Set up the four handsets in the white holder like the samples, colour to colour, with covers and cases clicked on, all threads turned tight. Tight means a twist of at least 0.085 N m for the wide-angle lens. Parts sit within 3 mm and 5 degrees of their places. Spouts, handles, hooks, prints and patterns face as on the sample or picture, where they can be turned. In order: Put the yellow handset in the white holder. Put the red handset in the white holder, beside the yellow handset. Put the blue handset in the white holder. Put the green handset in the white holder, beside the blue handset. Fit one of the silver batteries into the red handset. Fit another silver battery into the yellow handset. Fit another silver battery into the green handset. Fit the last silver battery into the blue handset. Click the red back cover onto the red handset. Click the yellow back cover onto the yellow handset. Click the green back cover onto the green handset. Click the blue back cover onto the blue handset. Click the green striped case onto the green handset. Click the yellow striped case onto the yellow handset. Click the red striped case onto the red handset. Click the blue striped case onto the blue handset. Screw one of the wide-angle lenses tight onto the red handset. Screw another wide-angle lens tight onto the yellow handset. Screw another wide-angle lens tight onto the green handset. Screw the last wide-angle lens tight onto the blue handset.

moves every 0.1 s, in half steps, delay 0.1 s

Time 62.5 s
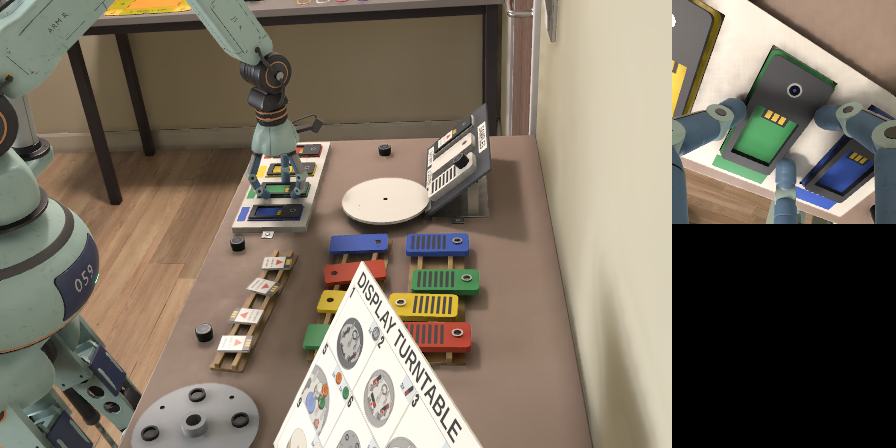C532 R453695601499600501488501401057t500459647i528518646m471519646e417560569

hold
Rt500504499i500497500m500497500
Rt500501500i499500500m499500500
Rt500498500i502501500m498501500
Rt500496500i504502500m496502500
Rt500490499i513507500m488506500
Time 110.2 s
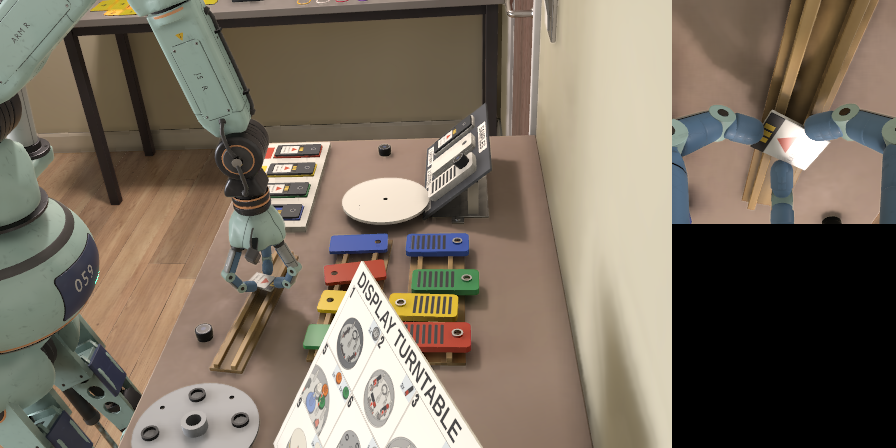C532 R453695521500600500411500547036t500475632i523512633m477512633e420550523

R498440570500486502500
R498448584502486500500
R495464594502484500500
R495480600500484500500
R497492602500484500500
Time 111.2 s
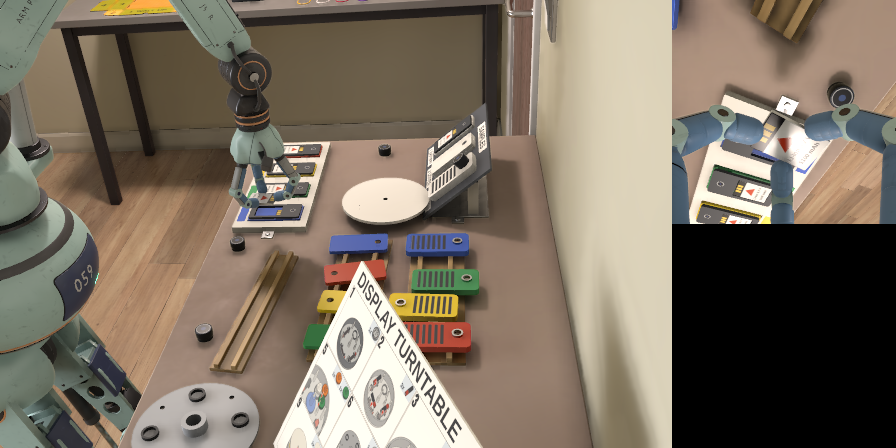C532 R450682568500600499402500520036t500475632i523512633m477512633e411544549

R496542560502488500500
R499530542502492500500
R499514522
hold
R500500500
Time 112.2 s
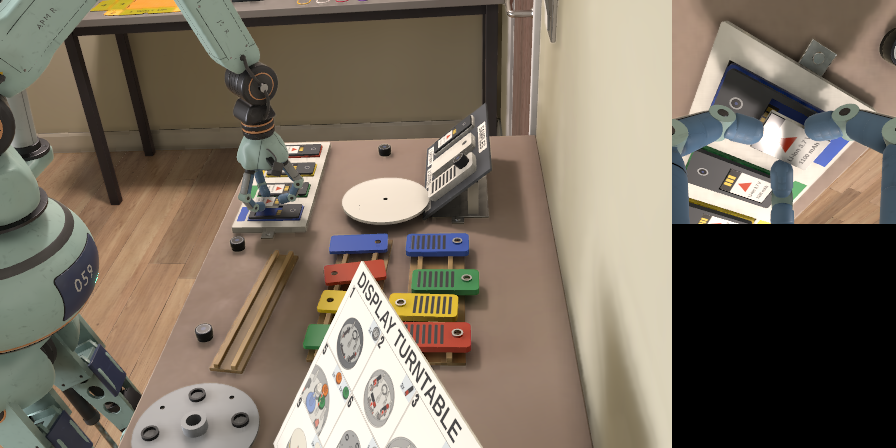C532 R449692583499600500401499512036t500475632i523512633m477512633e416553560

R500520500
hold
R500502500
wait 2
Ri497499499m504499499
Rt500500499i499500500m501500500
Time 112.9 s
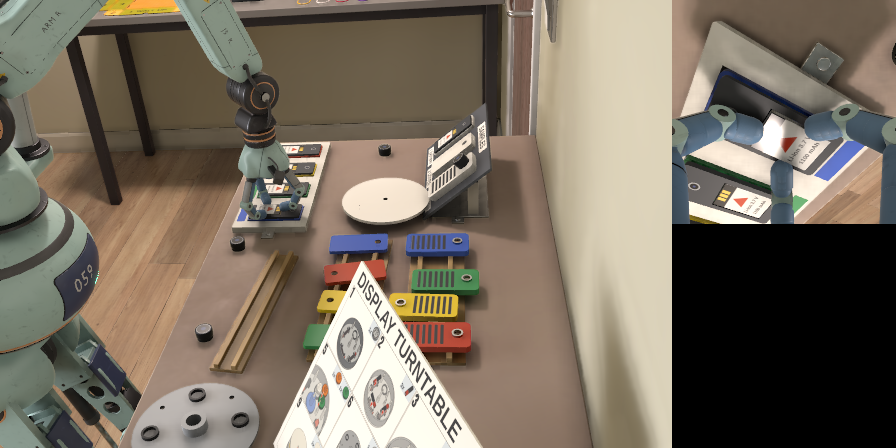C532 R449696583499600500401499511036t500475632i523512633m477512633e418556561

R500498500t500499500i501501500m499501500
R500494500
R500492500
R498494500
R496496500t500505501i494498499m506498499
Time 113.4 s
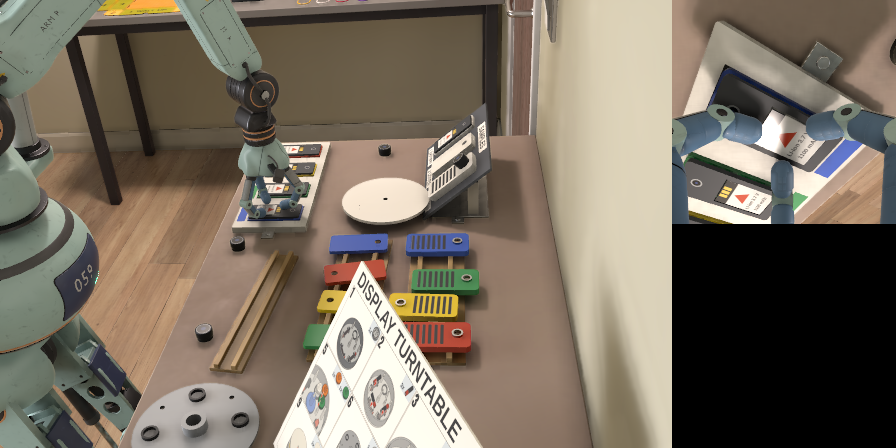C532 R449695583499600500401499511037t500474632i524512633m476512634e418555560

R494498502
R494500502i494498499m506498499
R494502502500502500500t500503500i495498500m505498500
R496502500t500503500
R496504500t500499500i499499500m501500500
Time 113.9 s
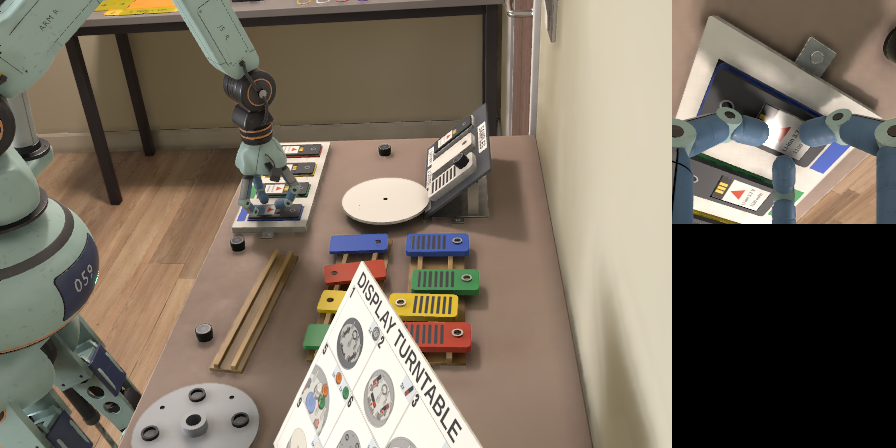C532 R448695583499600500401499511026t500479633i518510633m482510633e417555561

R496506500t500502498i495497497m505497497
R498510502t500499500i499499500m501499500
R500514500t500503499i497498498m503498498
R500518500t500501501i502501501m498501501
R500522500
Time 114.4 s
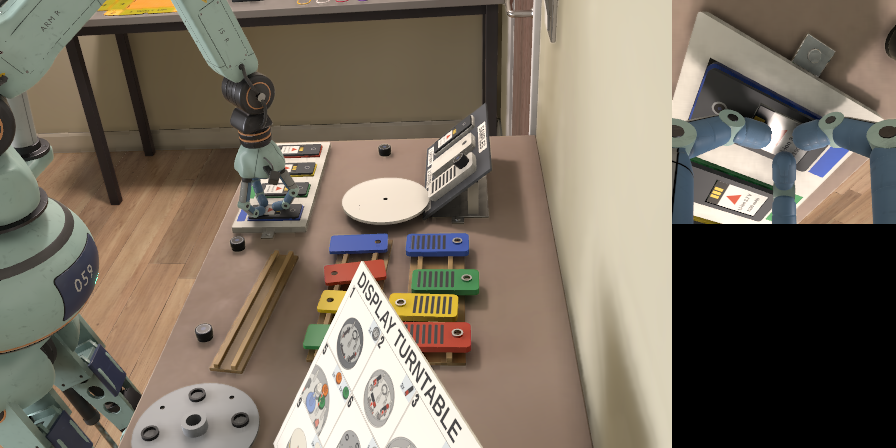C532 R447697584500600500401500512017t500482631i513508631m486508631e418556561

R500524500t500499503i504502503m497502503
R498528500498500500500
R498530500t500498502i501500502m499500502
Rt500500501i498498500m502498500
R498530498t500503500i495496499m505496499
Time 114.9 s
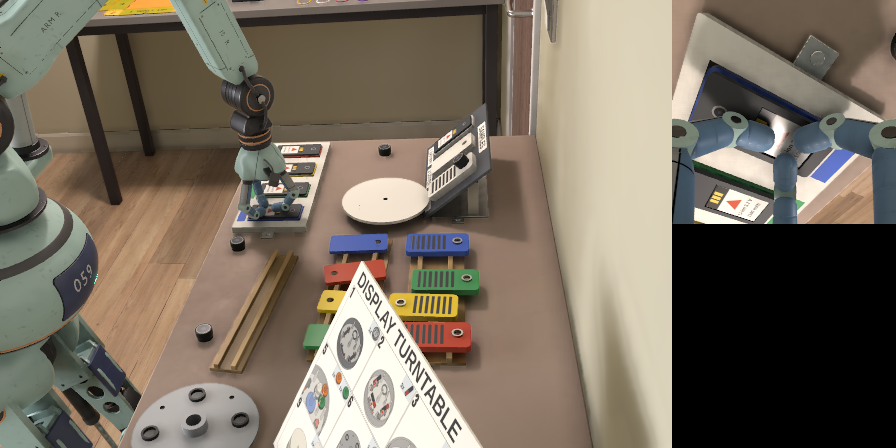C532 R448698584501600500401501512016t500484629i513508629m487509629e418557562

R498524498t500502501i497498500m503498500
R498514500t500495504i505502504m495502504
R498502500t500488506i513507506m487507506
R498486500t500485507i515509506m484508506
R498474500t500486506i515508505m485508505
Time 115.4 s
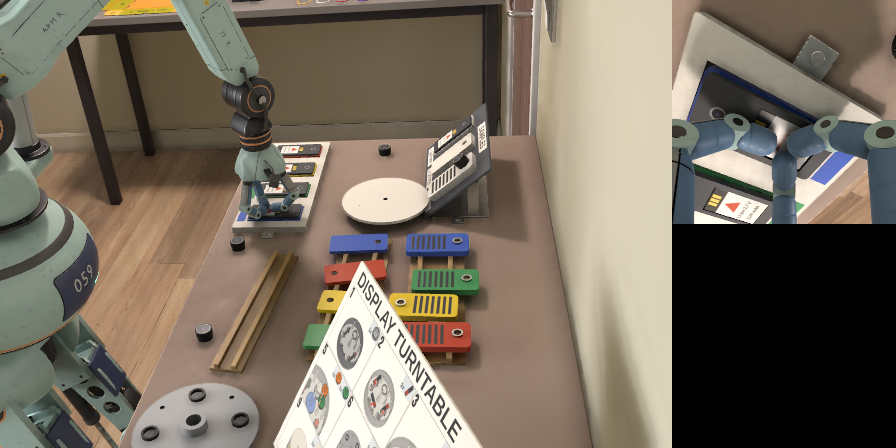C532 R447698584500600500401500512014t500483628i512507628m488507628e418557562

R500468500t500493502i508504502m492504502
R500472500t500499500i502501501m498502501
R500480500m501500500
R500488500t500502499
hold
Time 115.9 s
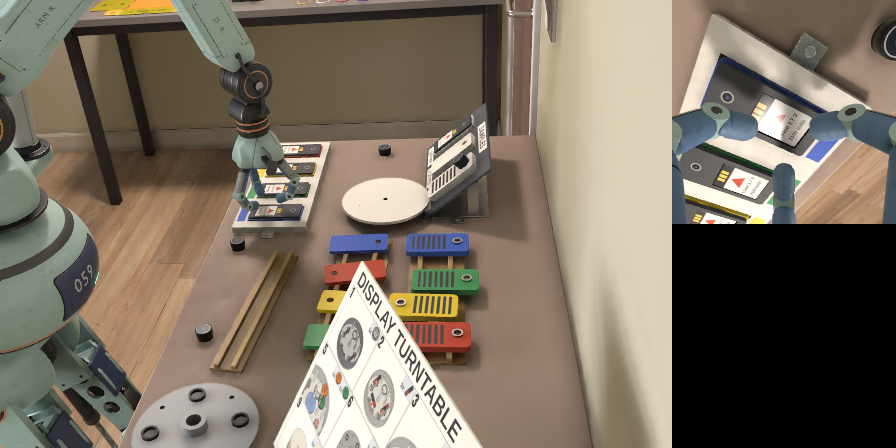C532 R447691583500600500401500512042t500471633i525514633m475514633e415552560

hold
hold
R500492500
R500484500
R498488500
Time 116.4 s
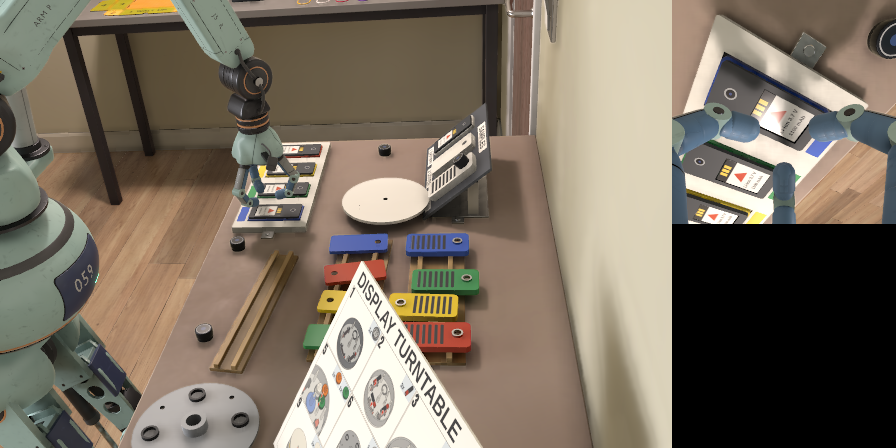C532 R447689583500600500401500512040t500472632i525514633m476514633e414551559

hold
R500500500
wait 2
R500500500t500494506i505503506m495503506
Rt500481513i520511514m480511514
Rt500460514i531518514m469518514
Rt500459508i535520507m465520507
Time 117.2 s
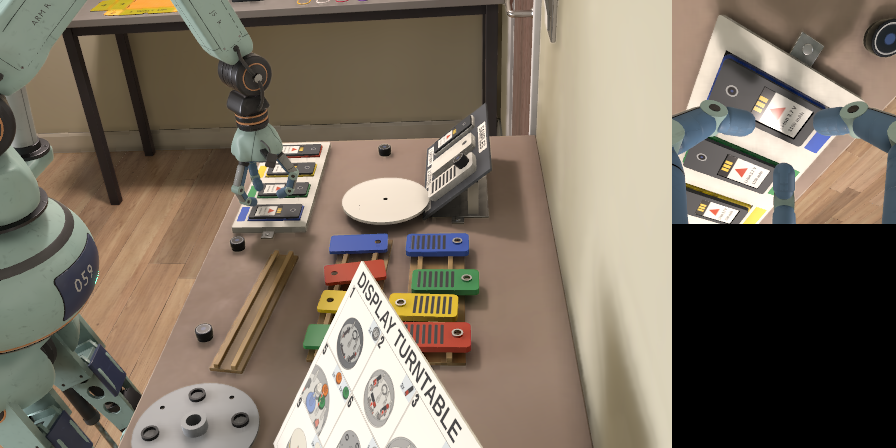C532 R447688583500600500401500512057t500464640i532518640m468518640e413550559

Rt500470501i525515501m475514501
Rt500484498i516509498m484509498
hold
Ri503502499
hold
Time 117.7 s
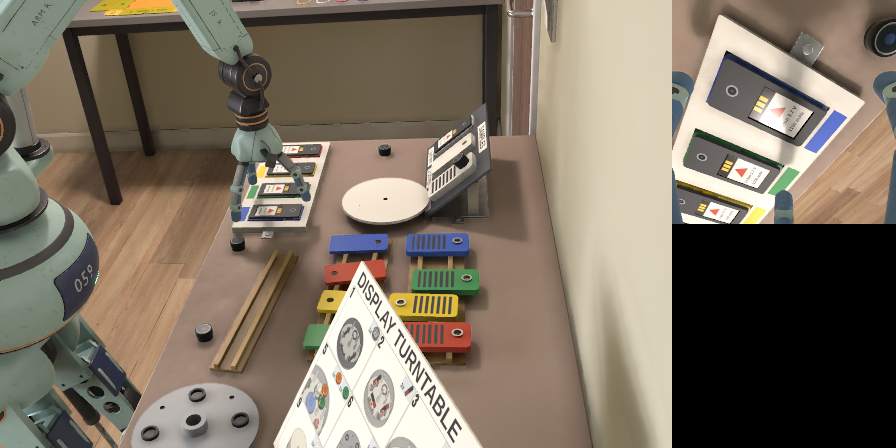C532 R447688583500600500401500512142t500419647i570540647m430540647e413550559

R502498498502502500500t500505500i495498500m505497500
R510492486502510500500t500513500i490494500m511494500
R521484473500522500500t500512500i490494500m510494500
R535472457500536500500t500509500i491495500m510495500
R548464443500546500500t500506500i491495500m510495500
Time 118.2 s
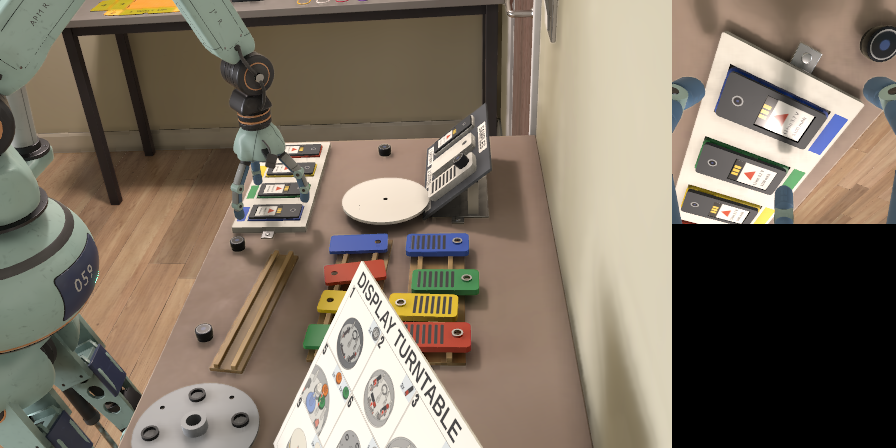C532 R450686580500600500402500520125t500430647i561535647m439535647e413549556

R556464434500552500500t500505500i491495500m510494500
R556472430498552500500t500505500i491495500m510494500
R558482428498552500500t500506500i492495500m504498500
R560492426500554500500t500508500i497498500m504498500
R562500426500556500500t500509500i497498500
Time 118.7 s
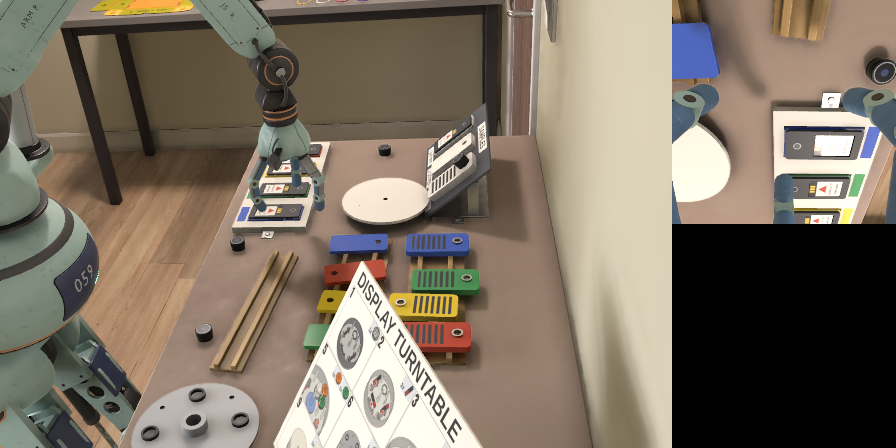C532 R464678563500600500422500563098t500439647i548528647m453527647e415547545

R560502426498554500500t500500499i495497500m505497500
R560502426498554500500t500510499i480488497m520488497
R560506428500552500500t500502500i499500500m500499500
R558516430500552498500t500502500i505503500m495503500
R552526436498548498500
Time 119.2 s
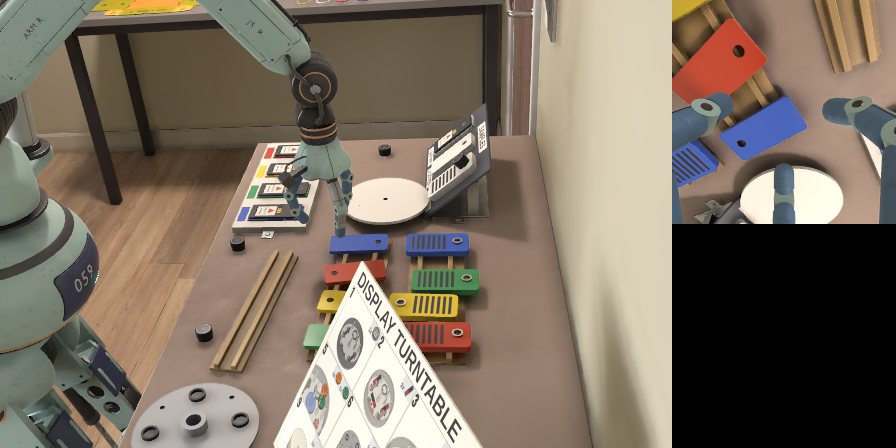C532 R482679542499600501464499593072t500450646i535520646m465520646e423553534

R539526451498538500500
R527520467500528500500
R515510482500514498500
hold
hold
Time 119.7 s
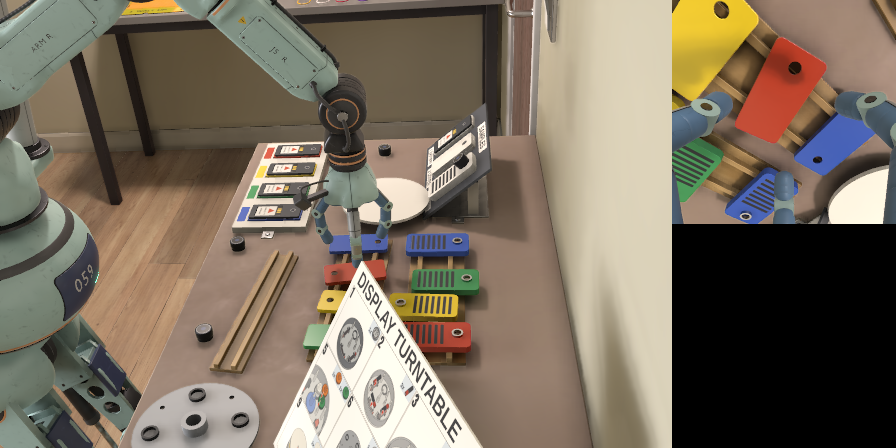C532 R491684531500600501495499600086t500449646i544526647m456526646e429561528

hold
R500516502
R498530502
R498538502500498500500
R500538502
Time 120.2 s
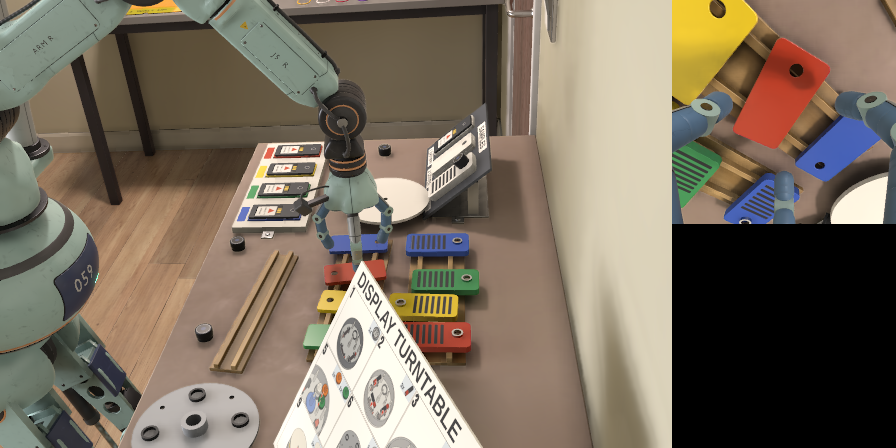C532 R491687531500600500495500600087t500449646i544526647m456526646e430563528

R500536500
R500528500
R498516500
hold
hold
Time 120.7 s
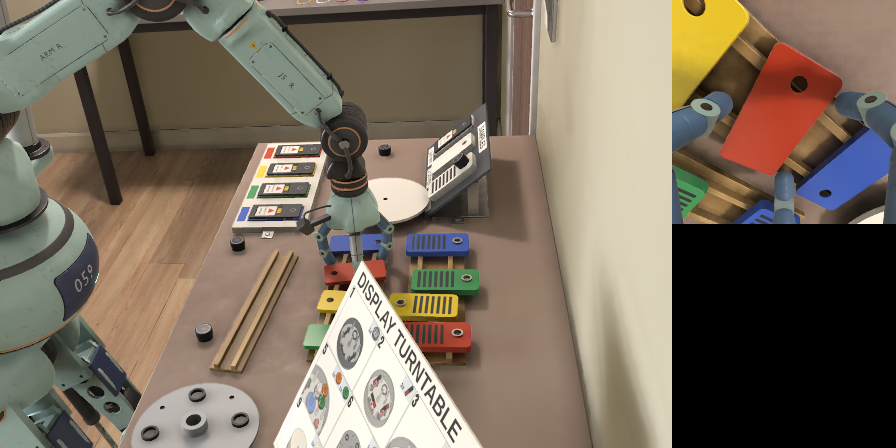C532 R491695531500600500494500600087t500449646i544526647m456526646e433568528

Rt500506500i495497500m505497500
Rt500512500i490494500m510494500
Rt500512500i490494500m510494500
Rt500512500i490494500m510494500
Rt500502500i498498500m502498500
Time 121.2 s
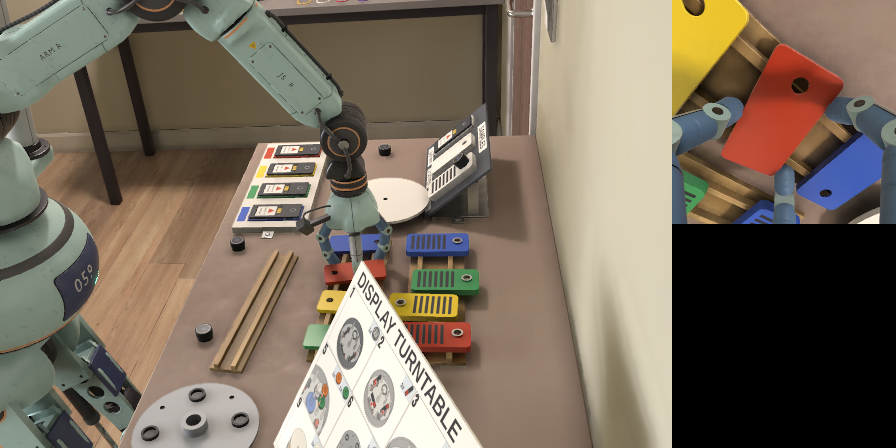C532 R491695531500600500494500600069t500458647i536522647m463522647e433568528

Rt500503499i497497499m503496499
Ri497496499
Rt500505499i498496499
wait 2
R500480500
R500458504500504500500
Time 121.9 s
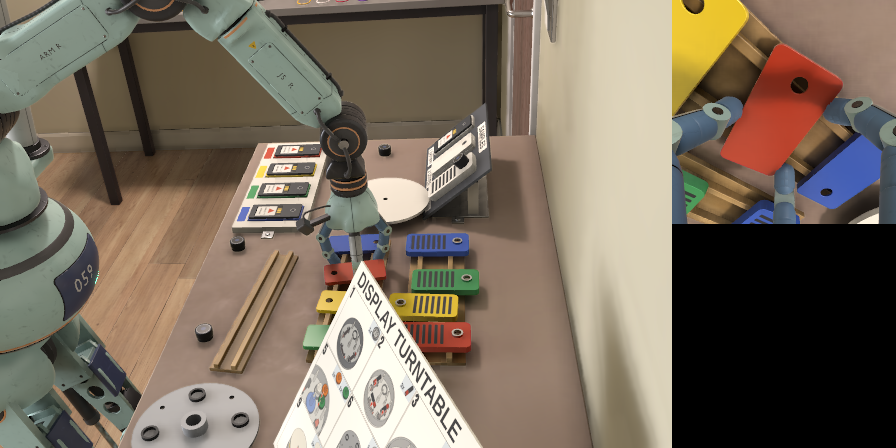C532 R491695531500600500494500600068t500457647i536521647m464521646e433568528

R493448526500522500500
R487448550500542502500
R482452567500558502500t500504499m501497499
R478458577500568500500
R476470581500572500500
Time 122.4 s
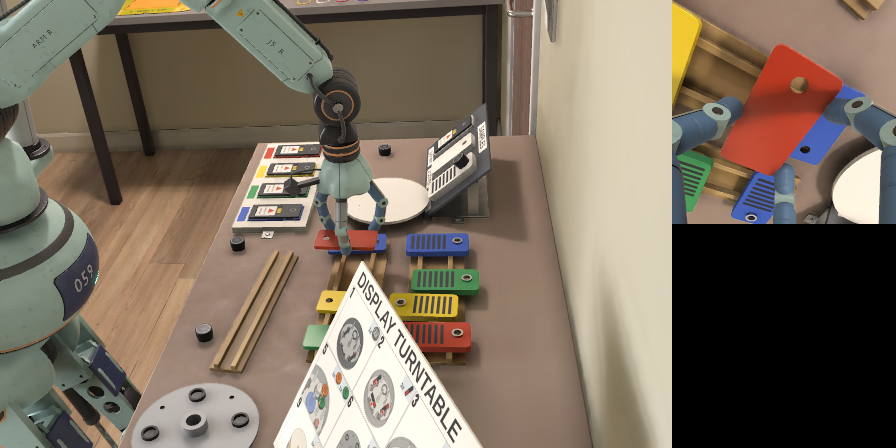C532 R488683540500600500523500597068t500457647i536521647m464521646e427559533

R478482583500570502500
R477492587500572502500t500505499i499496499m501497500
R475498587500572500500
R473500587502572500500
R475500587502572500500
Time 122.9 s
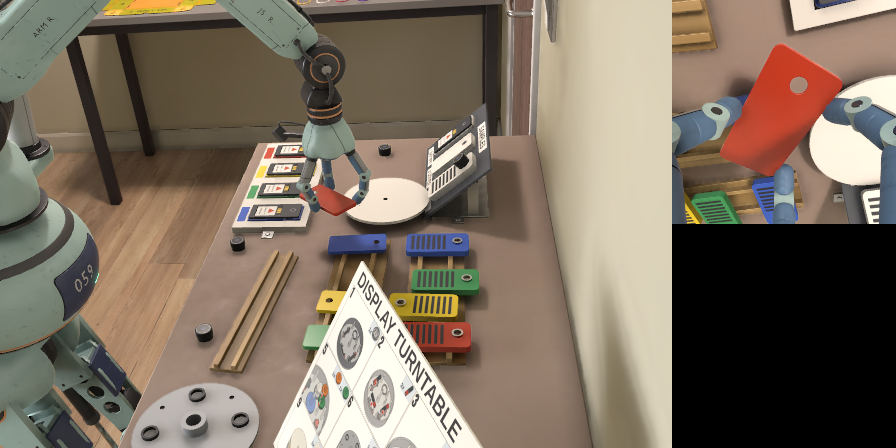C532 R481678564500600499579500561068t500456646i536520646m464521646e422555545

R475500587502572500500
R475500587500570500500
R475500587500570502500
R475502589502572500500
R475502589502574500500
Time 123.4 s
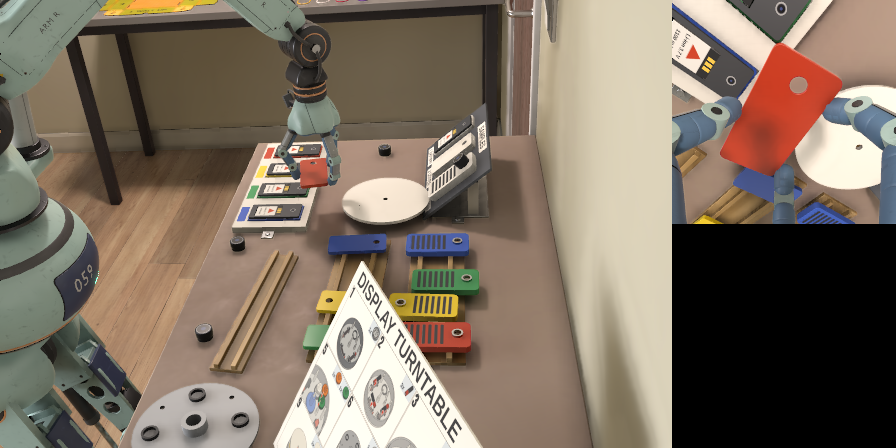C532 R474678588500600499600500498068t500456646i536520646m464521646e419556558

R473500587500572500500
R475498587500570500500
R475500587502572500500
R473502587502572500500
R473506587500572500500
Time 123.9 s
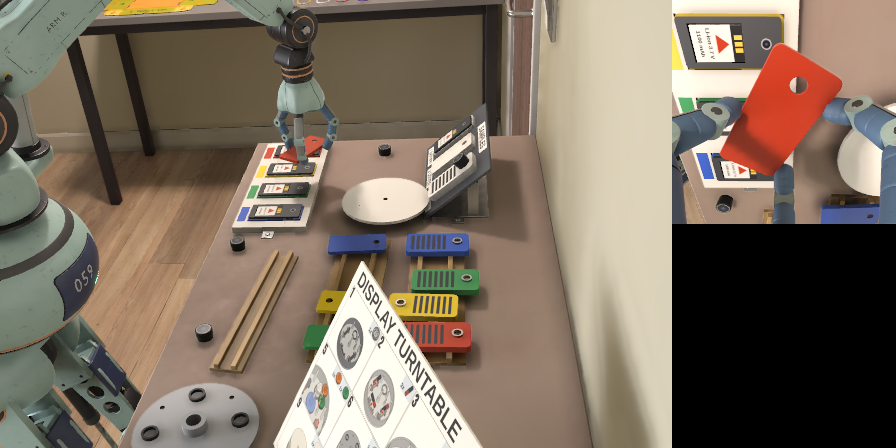C532 R467678612500600499576500435068t500456646i536520646m464521646e416560571

R475518585500572500500
R478530581502572500500
R478536577502570500500
R480536573500566500500
R484530558500552500500
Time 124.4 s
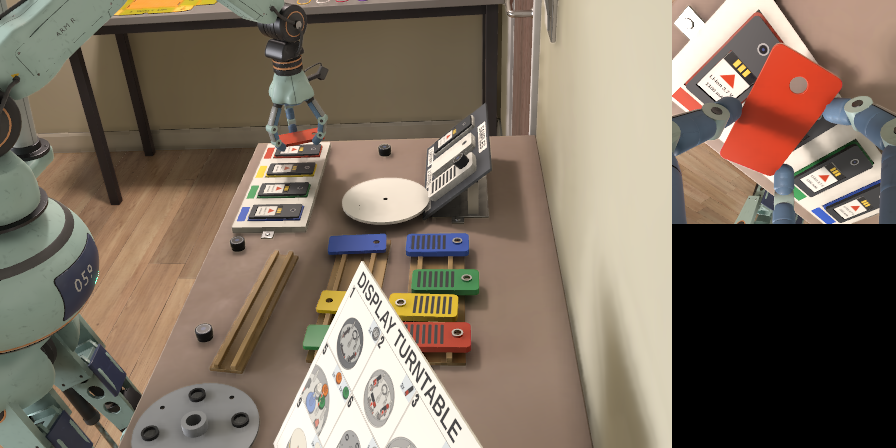C532 R460684635500600500519500402068t500456646i536520646m464521646e413570584

R489522540502538500500
R493512520502520500500
hold
R500500500
hold
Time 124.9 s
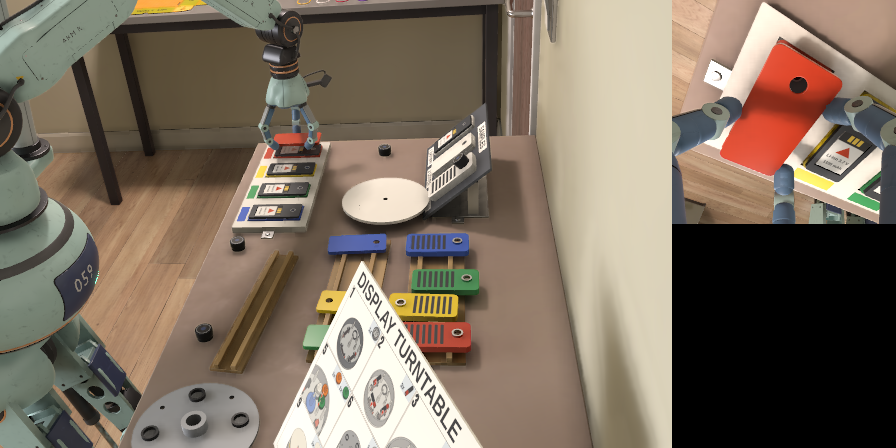C532 R457689645499600500489500401068t500456646i536520646m464521646e412577590

R500502500
R500510500500502498500
R500520498
R500520498i500497500m501496500
R500518500
R500514500
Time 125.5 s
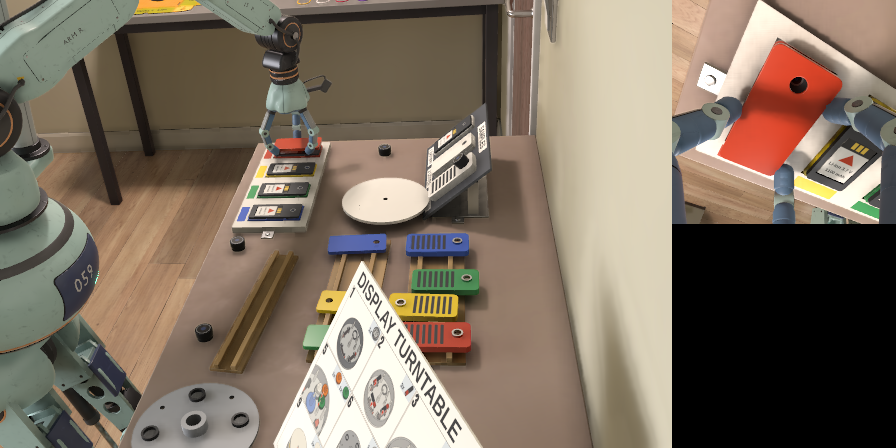C532 R457692644500600500488500401068t500456646i536520646m464521646e413579590

R500512500
R500508500
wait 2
Rt500503500i499499500m501498500
Rt500501500i499500500m500500501
Rt500498500i502501500m498501500
Rt500496500i504502500m496502500
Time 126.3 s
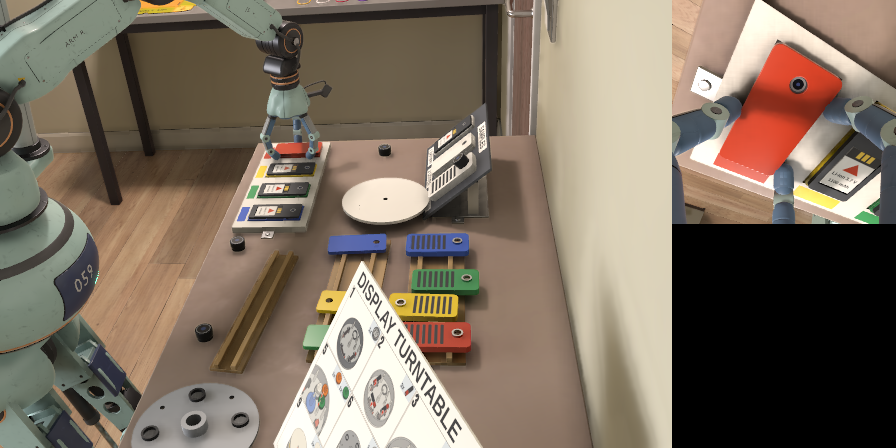C532 R457695645500600500488500401069t500456647i536521646m464521647e413580591

hold
Rt500499500
Ri501500500
hold
R500496500
R500486500m498501500
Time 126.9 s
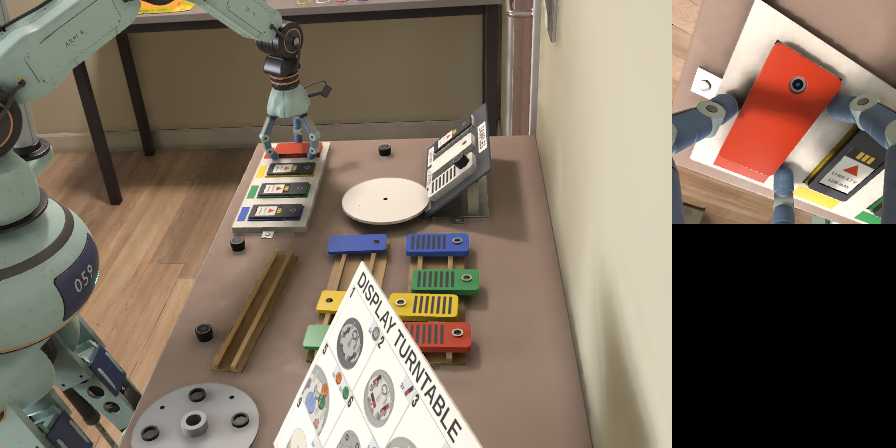C532 R457695644500600500488500401076t500453647i539522646m461522647e413580591

R500482500i501501500
R500484502
R502490502t500512500i490494500m511494500
R502494502m511494500
R502498502t500512500i490494500m511494500
